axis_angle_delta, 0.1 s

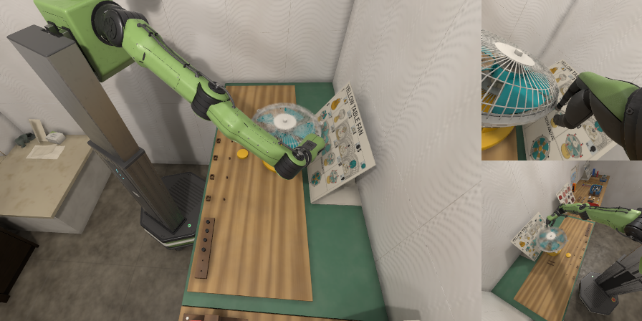R 219 -749 202, 42 -4 -90, 90 -8 43, 11, tips 15 29 124, 14 67 126, 6 43 74, -10 40 66. Base. Camera -348 -897 887, 47 39 -79, 57 -82 -7

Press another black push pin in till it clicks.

position: -0.2 -0.3 0.1; rotation: 0.27 0.78 0.57 1.6; gripper: 0.0; thumb: 0.0 0.0 0.0; index: 0.5 -2.9 -1.0; middle: 0.0 0.0 0.0; ring: 0.0 0.0 0.0
base: 0.0 0.0 0.0
